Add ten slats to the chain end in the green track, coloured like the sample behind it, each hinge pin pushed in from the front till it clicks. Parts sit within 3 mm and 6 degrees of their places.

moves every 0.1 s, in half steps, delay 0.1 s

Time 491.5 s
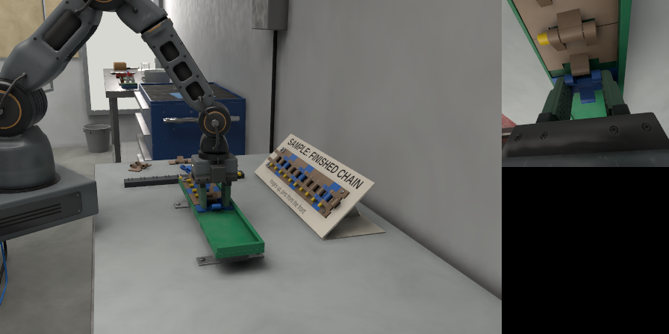C517 R479602501500600500596500529042e428485495

R496502512
R497500509
hold
hold
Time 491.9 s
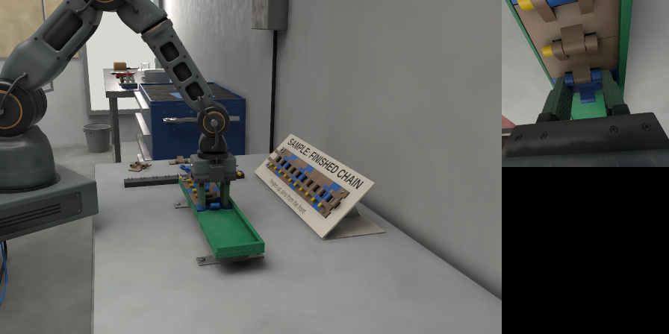C517 R479602503500600500596500529042e428485497

hold
R500500500500500500510
hold
hold
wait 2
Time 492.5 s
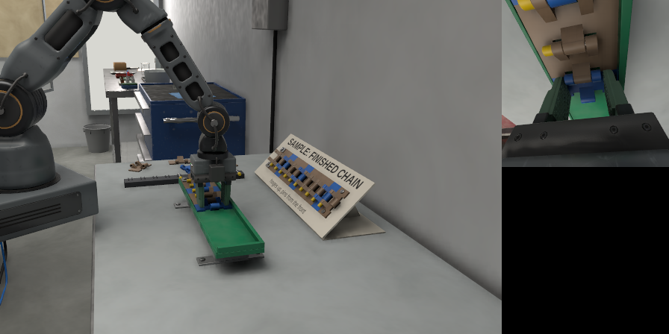C517 R479602503500600500596500529051e428485497

hold
R500490500
R500470500
R498460511500484500500
R492462532500460500500
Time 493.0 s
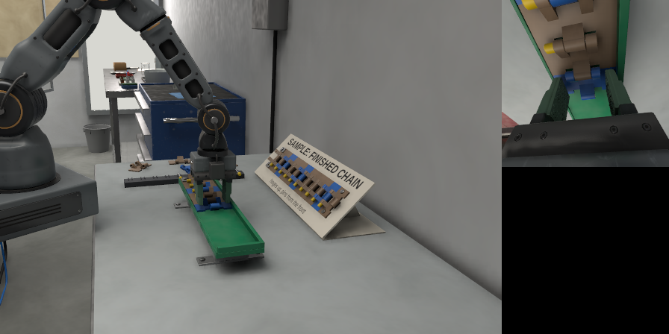C517 R479599503500600500596500529052e426484496

R486472555501434502478
R481480573501412502500
R479486581500400500500
R479490584502398499500
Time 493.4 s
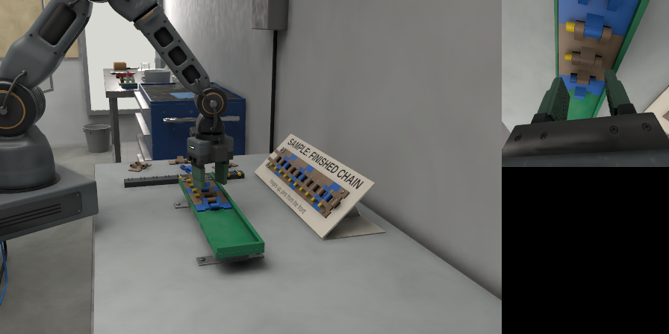C517 R476593513499600500574501568046e421480501

R479494584503398501500
R479496581501398502500
R479500581501398502500
R479502584501398502500
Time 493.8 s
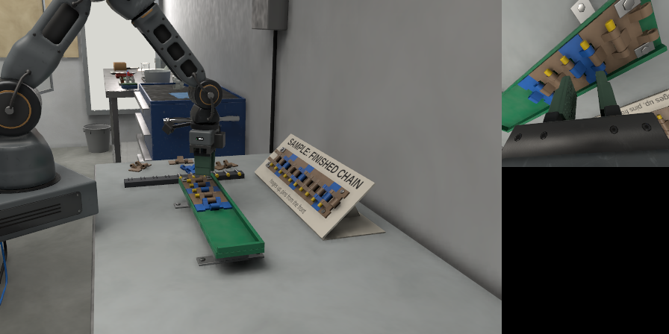C517 R471591531499600500507500600030e418480508

R479504584503396501500
R477506582503396501500
R477510582503398501500
R477514582500398500500
